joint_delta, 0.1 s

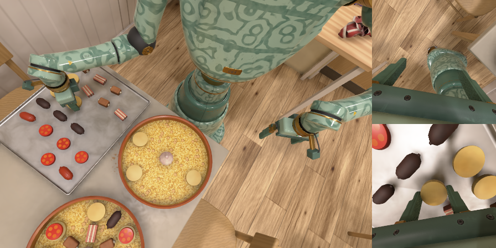R joints 6 6 53 92 141 122 -38, 248 -530 780, 0 1 -100, -85 -53 -1, 51. L joints 32 52 -60 128 87 -114 103, 302 217 890, -1 -1 -100, 0 -100 1, 110. Torso joints 401. Base. Camera 554 -181 1518, -36 10 -93, -12 98 15

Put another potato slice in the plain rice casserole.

R471497455581468592485498 L499501501499499502497500 B500500500
